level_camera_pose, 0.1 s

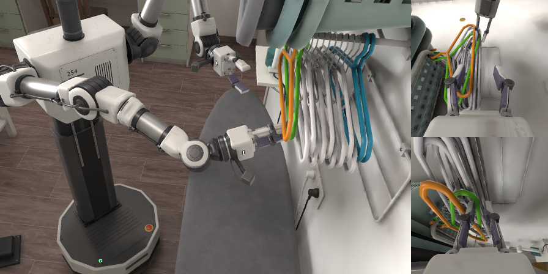R 224 565 619, 95 -25 20, 21 96 20, 19. L 144 572 836, 47 -6 -88, 10 100 -1, 60. Camera 2043, 4 69 72, 100 -6 0
R556641405595475520521596520019 L536643459547494412510600499060

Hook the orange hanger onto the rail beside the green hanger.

R556642405595475520521596520019 L529647463547495412510600499060
